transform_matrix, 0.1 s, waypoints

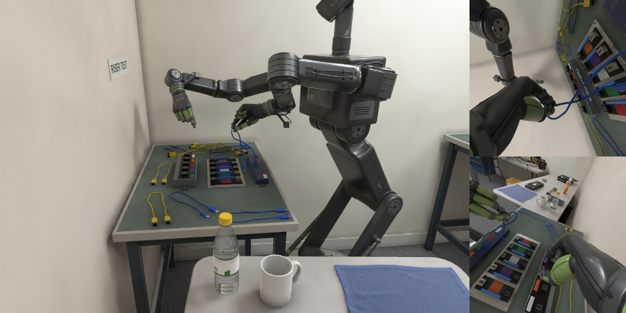R 530 -270 215, -33 10 -94, 26 96 1, 17, tips 15 25 124, 15 69 126, 6 44 74, -10 40 66, -22 39 60. L 389 -140 213, 86 12 -50, -16 99 -4, 0, tips 15 -39 125, 24 -50 125, 7 -52 126, -10 -43 56, -22 -41 51. Base. Camera 832 1007 553, -33 -87 -35, -93 36 -1
right matrix: -0.906 0.264 -0.332 0.530 0.243 0.964 0.105 -0.270 0.348 0.014 -0.938 0.215; gripper: 0.017; thumb: 0.015 0.025 0.124; index: 0.015 0.069 0.126; middle: 0.006 0.044 0.074; ring: -0.010 0.040 0.066; little: -0.022 0.039 0.060
left matrix: -0.486 -0.160 0.859 0.389 -0.113 0.986 0.120 -0.140 -0.866 -0.039 -0.498 0.213; gripper: 0.000; thumb: 0.015 -0.039 0.125; index: 0.024 -0.050 0.125; middle: 0.007 -0.052 0.126; ring: -0.010 -0.043 0.056; little: -0.022 -0.041 0.051
base: 0.000 0.000 0.000

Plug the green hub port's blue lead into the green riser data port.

right matrix: -0.906 0.264 -0.332 0.530 0.243 0.964 0.104 -0.269 0.348 0.014 -0.938 0.216; gripper: 0.018; thumb: 0.015 0.024 0.124; index: 0.015 0.070 0.126; ring: -0.010 0.040 0.067; little: -0.021 0.039 0.060
left matrix: -0.471 -0.183 0.863 0.390 -0.123 0.982 0.142 -0.138 -0.874 -0.040 -0.485 0.213; thumb: 0.016 -0.053 0.120; index: 0.022 -0.044 0.123; middle: 0.006 -0.045 0.123; ring: -0.011 -0.043 0.056; little: -0.021 -0.040 0.053
